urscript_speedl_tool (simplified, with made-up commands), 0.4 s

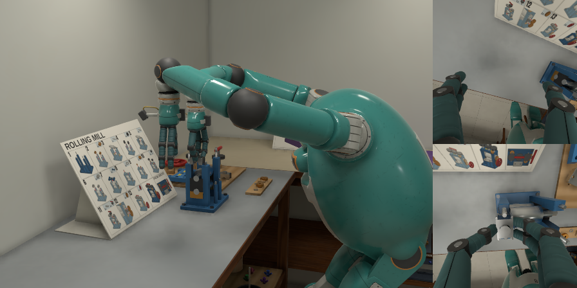R -63 393 1595, 1 100 3, 32 -3 95, 22, tips 0 -20 145, 12 19 146, -12 19 146. L -127 340 1375, 0 100 0, 7 0 100, 126, tips 0 75 145, 12 -74 147, -12 -74 147. Base. Camera 1369, 0 22 98, 100 1 0

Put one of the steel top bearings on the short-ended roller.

right: speedl(in_tool([0.001, -0.001, 0.017, 0.00, 0.00, 0.00]), a=5)
right: rq_move(241)
right: set_thumb([0.000, 0.000, 0.000])
right: set_index([0.000, 0.000, 0.000])
right: set_middle([0.000, 0.000, 0.000])
left: speedl(in_tool([0.000, 0.000, 0.000, 0.00, 0.00, 0.00]), a=5)
left: rq_move(0)
left: set_thumb([0.000, 0.000, 0.000])
left: set_index([0.000, 0.000, 0.000])
left: set_middle([0.000, 0.000, 0.000])
set_base([0.000, 0.000, 0.000])
